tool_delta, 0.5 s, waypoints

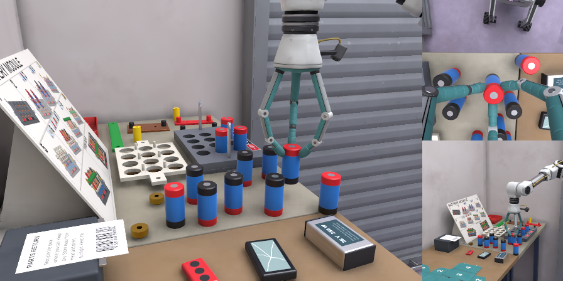R 145 221 614, 0 100 0, -21 0 -98, 25, tips 0 -18 198, 18 10 199, -17 10 199. Base. Camera 320, 0 31 95, 100 1 0

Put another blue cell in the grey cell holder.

R444433415500500500485t500520493i469483486m530483486 B500500500
